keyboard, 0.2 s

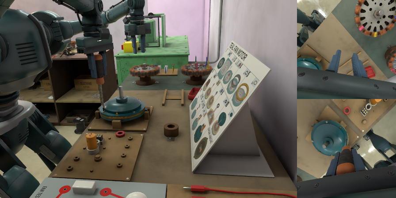R -176 199 776, 0 100 0, -67 0 -74, 29. L -53 189 1114, 0 100 0, 89 0 46, 30. Base. Camera 386, -2 36 93, 100 5 0

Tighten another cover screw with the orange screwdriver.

R> a1 r4 q3 x29
